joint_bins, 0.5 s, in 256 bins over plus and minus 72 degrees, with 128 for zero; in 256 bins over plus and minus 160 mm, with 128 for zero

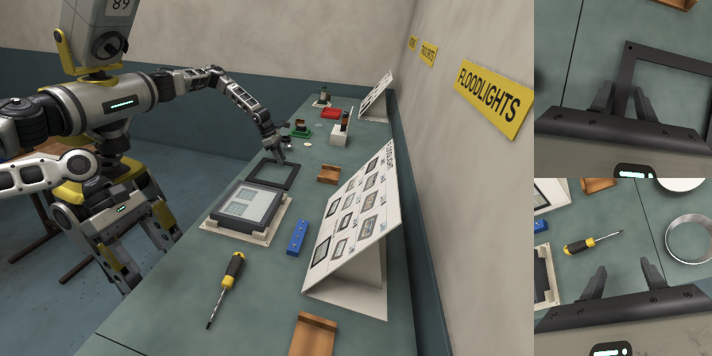R joints 72 75 -75 132 -124 73 59, 436 -275 144, 57 0 -82, 2 -100 1, 60. L joints 93 90 -118 103 -111 39 29, 425 486 21, 48 5 -87, 10 -100 0, 40. Torso joints 380. Base. Camera 804 -547 566, -34 79 -50, 91 42 4

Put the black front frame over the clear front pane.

128 130 128 128 128 127 130 139 127 127 128 128 127 127 129 93 128 128 128 128
